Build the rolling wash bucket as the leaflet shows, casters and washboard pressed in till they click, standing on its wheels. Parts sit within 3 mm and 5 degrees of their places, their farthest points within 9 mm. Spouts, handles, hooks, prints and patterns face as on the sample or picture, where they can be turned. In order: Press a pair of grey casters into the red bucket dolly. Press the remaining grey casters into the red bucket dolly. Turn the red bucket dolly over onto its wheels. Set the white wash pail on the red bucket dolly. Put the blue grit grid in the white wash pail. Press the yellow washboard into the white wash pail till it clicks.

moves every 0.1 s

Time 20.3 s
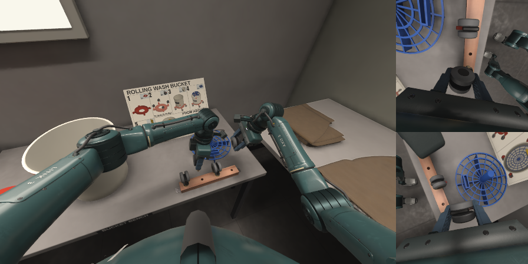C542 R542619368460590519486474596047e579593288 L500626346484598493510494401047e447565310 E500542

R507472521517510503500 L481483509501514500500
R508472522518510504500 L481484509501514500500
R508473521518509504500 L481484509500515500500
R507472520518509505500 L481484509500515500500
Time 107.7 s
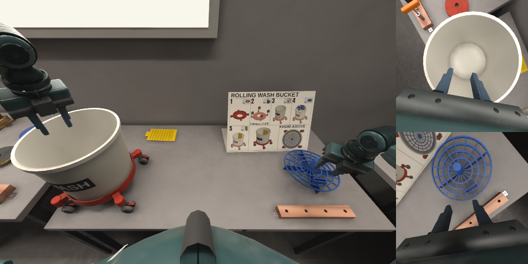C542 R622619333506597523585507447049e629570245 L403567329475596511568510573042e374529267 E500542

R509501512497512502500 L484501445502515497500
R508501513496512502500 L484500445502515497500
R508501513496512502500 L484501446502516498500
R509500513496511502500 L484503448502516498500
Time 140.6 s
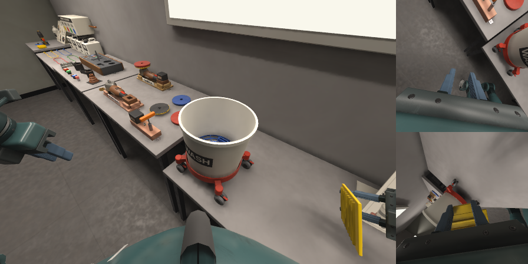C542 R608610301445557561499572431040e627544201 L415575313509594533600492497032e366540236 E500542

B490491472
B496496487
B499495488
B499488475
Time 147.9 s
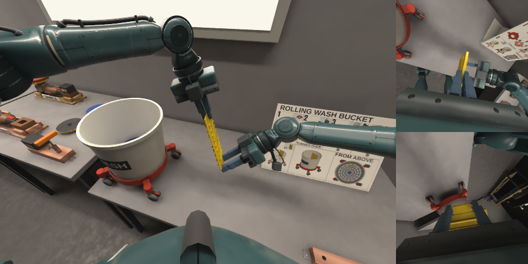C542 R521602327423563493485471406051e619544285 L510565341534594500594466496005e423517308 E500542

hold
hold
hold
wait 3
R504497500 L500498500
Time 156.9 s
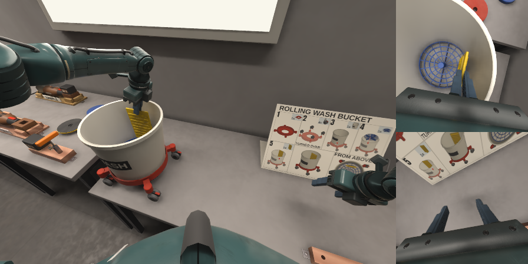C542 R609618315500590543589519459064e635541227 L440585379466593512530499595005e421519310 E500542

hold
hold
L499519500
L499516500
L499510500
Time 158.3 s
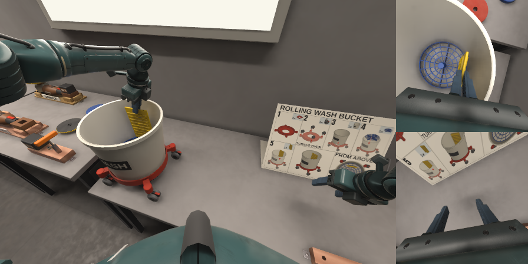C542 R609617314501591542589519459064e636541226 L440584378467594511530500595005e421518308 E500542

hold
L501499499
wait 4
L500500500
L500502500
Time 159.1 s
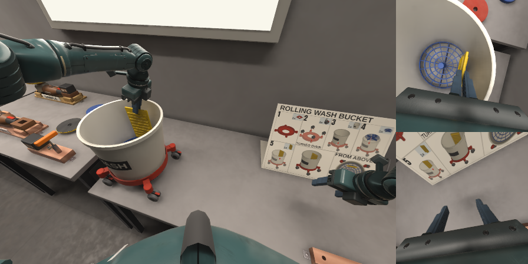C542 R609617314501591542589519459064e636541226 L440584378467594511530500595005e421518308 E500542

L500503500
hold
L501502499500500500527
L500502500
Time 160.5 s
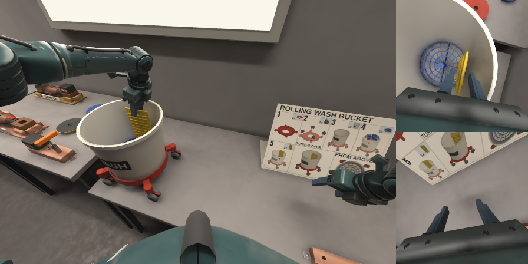C542 R609617314501591542589519459064e636541226 L440585378467594511530500595032e421519308 E500542

hold
hold
hold
L501496500
L503492499
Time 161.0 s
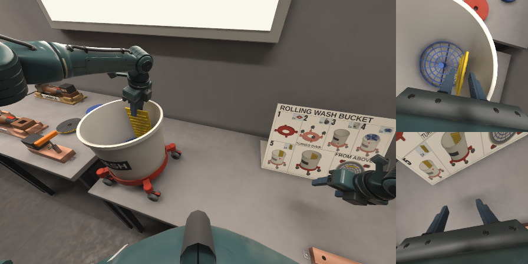C542 R609617314501591542589519459064e636541226 L440585378467594511530500595032e421518308 E500542

L504485497
L504480493
L501474485
L497470477e484477485
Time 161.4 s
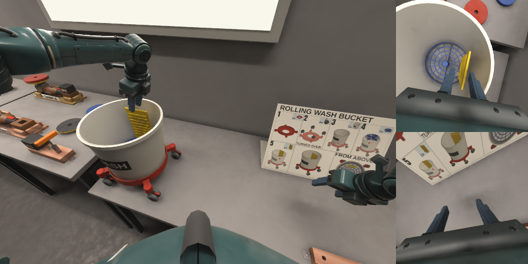C542 R609618314501591542589519459064e636541226 L441576373467594511530500595032e419514306 E500542

L491468468e475474478
L486469462e469476474
L484472462e469481473
L486477466
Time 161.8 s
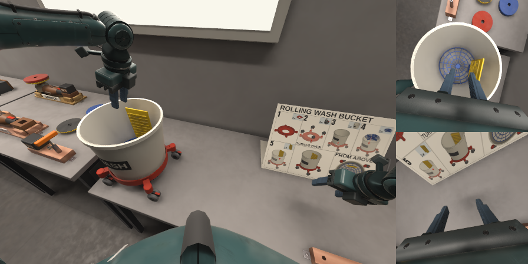C542 R609617314501591542589519459064e636540226 L436563359467594511530499595032e408504296 E500542

L490483475
L493489484
L496495492
hold
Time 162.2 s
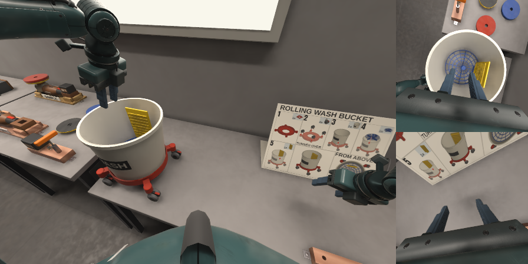C542 R609617314501591542589519459064e636541226 L433559353467594511530500595032e402502290 E500542

hold
hold
hold
hold
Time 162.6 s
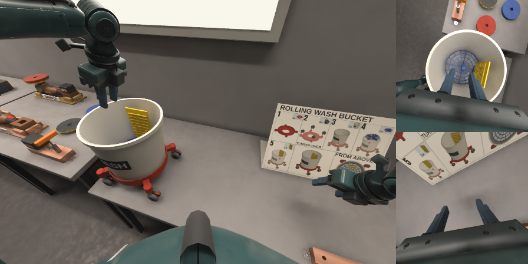C542 R609617314501591542589519459064e636541226 L433559353467594510530500595032e402502291 E500542

hold
hold
hold
hold
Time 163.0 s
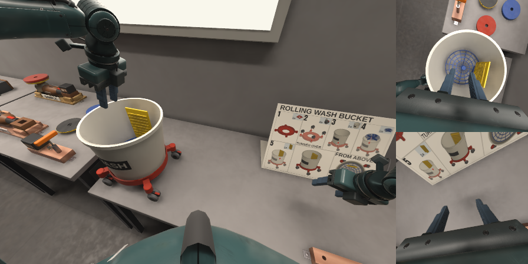C542 R609617314501591542589519459064e636541226 L433559353467594510530500595032e402502291 E500542

done
